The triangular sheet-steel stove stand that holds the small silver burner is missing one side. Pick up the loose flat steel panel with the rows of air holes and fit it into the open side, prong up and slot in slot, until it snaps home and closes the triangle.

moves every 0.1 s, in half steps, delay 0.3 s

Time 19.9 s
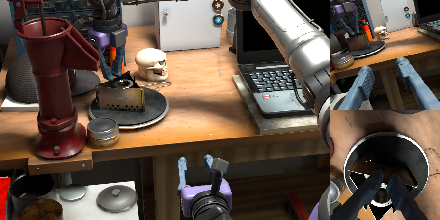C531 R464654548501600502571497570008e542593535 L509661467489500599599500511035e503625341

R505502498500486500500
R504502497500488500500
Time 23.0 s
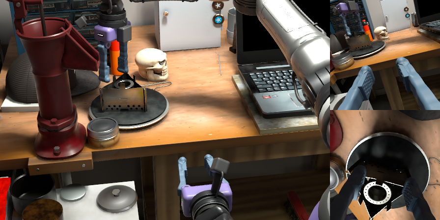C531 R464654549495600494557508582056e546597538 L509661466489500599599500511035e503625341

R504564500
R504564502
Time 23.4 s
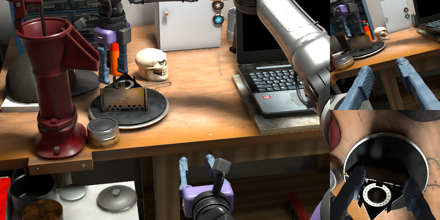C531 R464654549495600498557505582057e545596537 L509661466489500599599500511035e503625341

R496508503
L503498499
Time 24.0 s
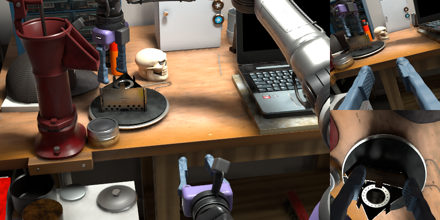C531 R463654549496600499557503582056e544596537 L509661467489500599599500511035e503625341

hold
R499502502
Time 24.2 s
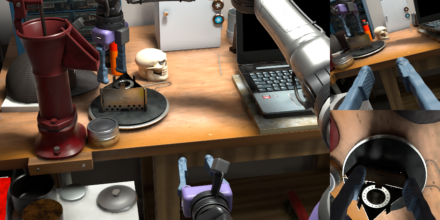C531 R463654549496600498557504582056e544596537 L509661467489500599599500511035e503625341

R500496500
R500488500
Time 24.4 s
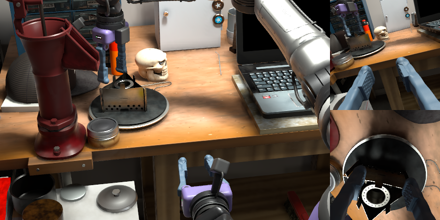C531 R463654550496600498557504582056e544596537 L509661467489500599599500511035e503625341

R500482500
R500480500
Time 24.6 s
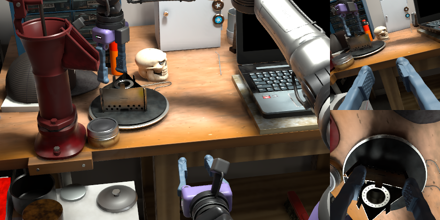C531 R463654550496600497557504582056e544596537 L509661467489500599599500511035e503625341

R500488500
hold
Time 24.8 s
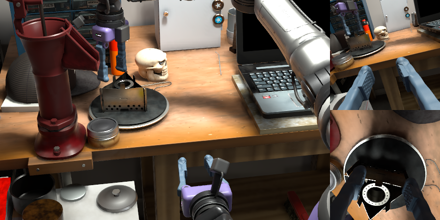C531 R464652550496600497557505582056e545595537 L509661467489500599599500511035e503625341

hold
R505508489503496495474
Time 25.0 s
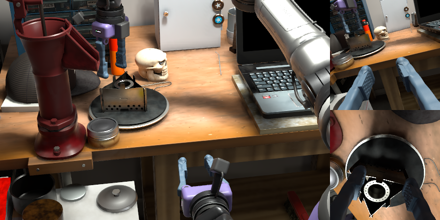C531 R464650550495600497557505582056e545595537 L509661467489500599599500511035e503625341

R510514480507492490468
R507516486
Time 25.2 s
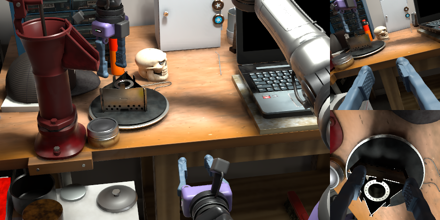C531 R463650550495600497557505582056e545595537 L509661467489500599599500511035e503625341

R502514496501498498467
R500512500
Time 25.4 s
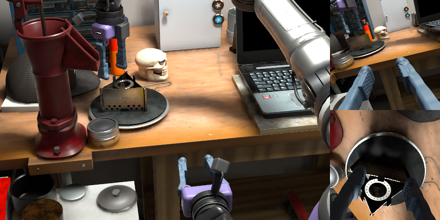C531 R465652547499600499554501584053e544594536 L509661467489500599599500511035e503625341

R500506500
R500502500
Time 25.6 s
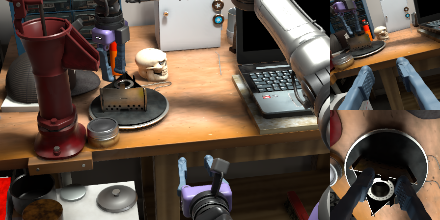C531 R465653547500600500554500584021e544594536 L509661467489500599599500511035e503625341

hold
R500500500500500500480
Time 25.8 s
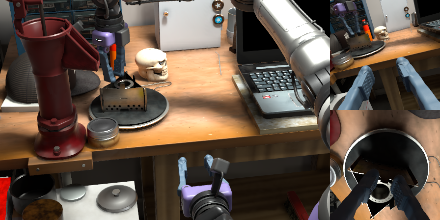C531 R465654547500600500554500584020e544594536 L509661467489500599599500511035e503625341

hold
hold
hold
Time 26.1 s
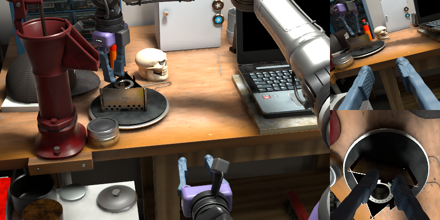C531 R465654547500600500554500584020e544594536 L509661467489500599599500511035e503625341

hold
R500496500
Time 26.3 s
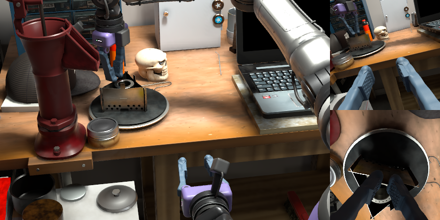C531 R465654547500600500554500584008e544594536 L509661467489500599599500511035e503625341

R500494500
R500492500
R500492500
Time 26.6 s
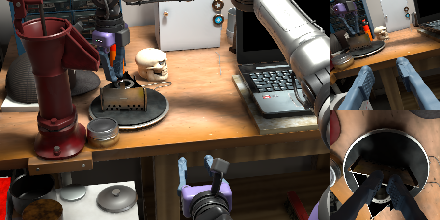C531 R465654547500600500554500584008e544594536 L509661467489500599599500511035e503625341

hold
R500498500
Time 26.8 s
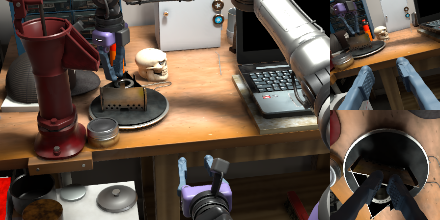C531 R465654547500600500554500584008e544594536 L509661467489500599599500511035e503625341

R500498500
hold
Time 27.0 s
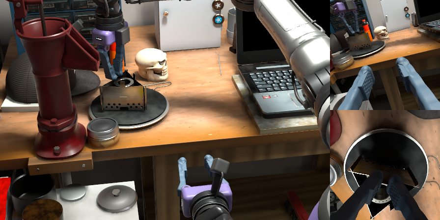C531 R465653547500600500554500584008e544594536 L509661467489500599599500511035e503625341

hold
R500504500
R500508500
R500506500
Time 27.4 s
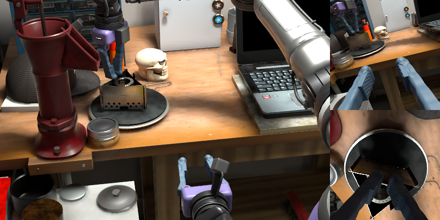C531 R465653547500600500554500584008e544594536 L509661467489500599599500511035e503625341

R500504500500500500512
hold
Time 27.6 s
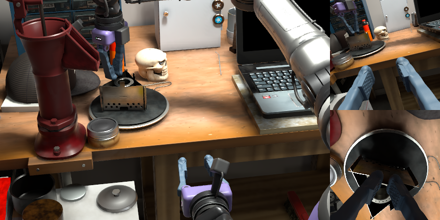C531 R465654547500600500554500584008e544594536 L509661467489500599599500511035e503625341

hold
hold
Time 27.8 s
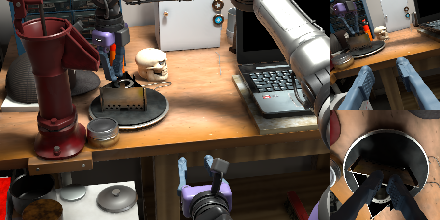C531 R465654547500600500554500584008e544594536 L509661467489500599599500511035e503625341

R500498500
R500488500
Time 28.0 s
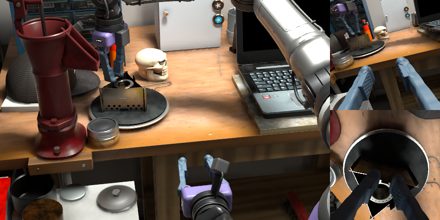C531 R465654547500600500554500584020e544594536 L509661467489500599599500511035e503625341

R501476498500500500540
R508454493
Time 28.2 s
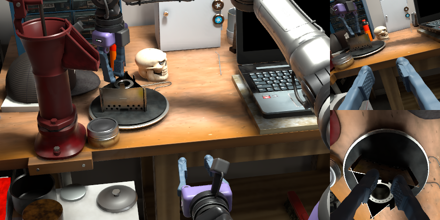C531 R465654547500600500554500584020e544594536 L509661467489500599599500511035e503625341

R517434488
R525420481
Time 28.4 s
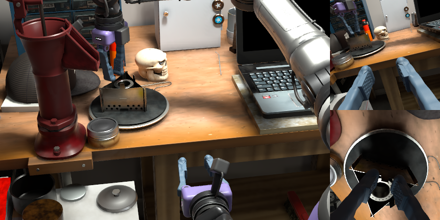C531 R465652547500600500554500584025e544594536 L509661467489500599599500511035e503625341

R529420476
R521448484
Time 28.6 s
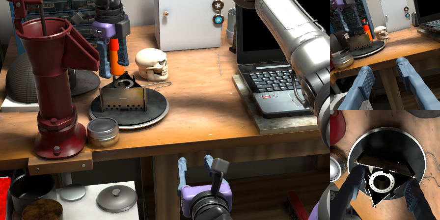C531 R466646546500600500554500584060e545592536 L509661467489500599599500511035e503625341

hold
hold
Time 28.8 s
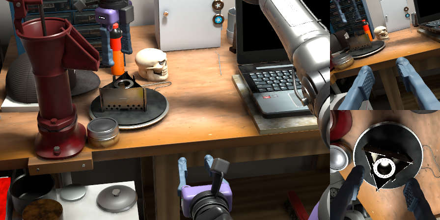C531 R469637544500600500554500584060e548590536 L509661467489500599599500511035e503625341

hold
hold
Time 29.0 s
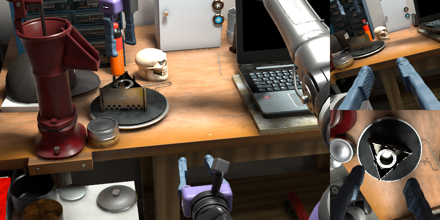C531 R471633542500600500554500584060e550588536 L509661467489500599599500511035e503625341

hold
hold
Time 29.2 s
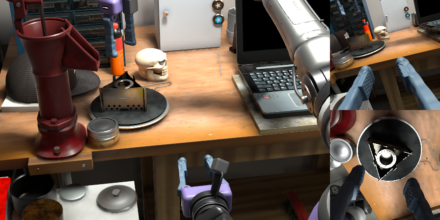C531 R471633542500600500554500584060e550588536 L509662467489500599599500511035e503625341

hold
hold
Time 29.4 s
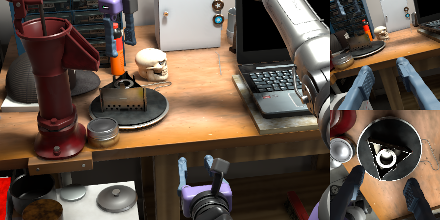C531 R471633542500600500554500584060e550588536 L509661467489500599599500511035e503625341

hold
hold
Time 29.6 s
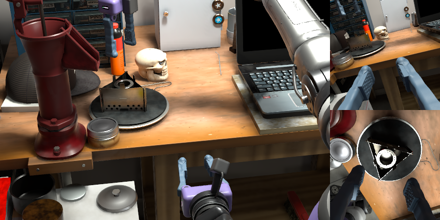C531 R471633542500600500554500584060e550588536 L509661467489500599599500511035e503625341

hold
hold
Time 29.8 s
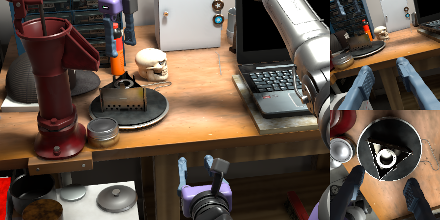C531 R471633542500600500554500584060e550588536 L509661467489500599599500511035e503625341

done
